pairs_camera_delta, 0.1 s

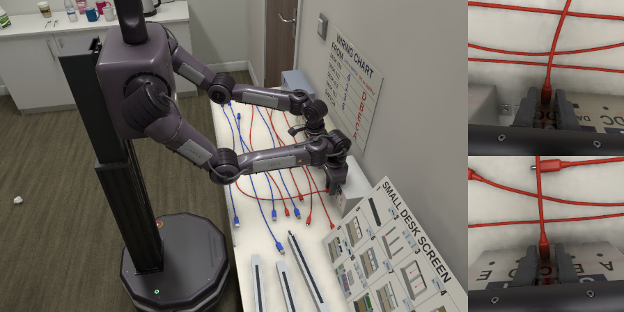R 337 114 1225, 8 75 66, -14 -65 75, 22. L 310 -1 1356, 13 74 66, -14 -64 75, 23. Base. Camera 1699, -4 -76 -65

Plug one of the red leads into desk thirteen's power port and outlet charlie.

R: position x=+1 y=+1 z=-1 rotation rx=-0.1 ry=+0.1 rz=-0.2 grip=+1 | L: position x=+0 y=+0 z=+0 rotation rx=+0.0 ry=-0.1 rz=+0.1 | base forward=+0 left=+0 turn_left=+0.0
